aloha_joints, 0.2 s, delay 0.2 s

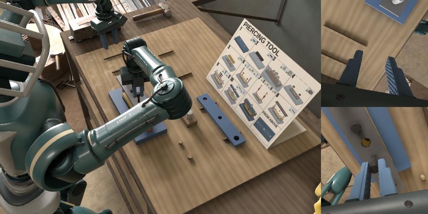R joints 114 22 -110 101 -69 77 14, 426 -55 162, -1 0 -100, 85 -52 -1, 14. L joints 106 40 -94 92 -75 94 -39, 488 180 219, 0 -6 -100, -100 1 0, 38. Torso joints 426. Base. Camera -82 -723 1065, 44 48 -76, 73 -68 -1
[1.857, 0.703, -1.643, 1.606, -1.314, 1.633, -0.674, 0.34, 1.987, 0.386, -1.919, 1.761, -1.207, 1.337, 0.236, 0.12, 0.426, 0.000, 0.000, 0.000]

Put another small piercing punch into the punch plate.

[1.705, 0.531, -1.566, 1.306, -1.262, 1.460, -0.805, 0.34, 1.942, 0.380, -1.948, 1.774, -1.259, 1.290, 0.257, 0.00, 0.426, 0.000, 0.000, 0.000]
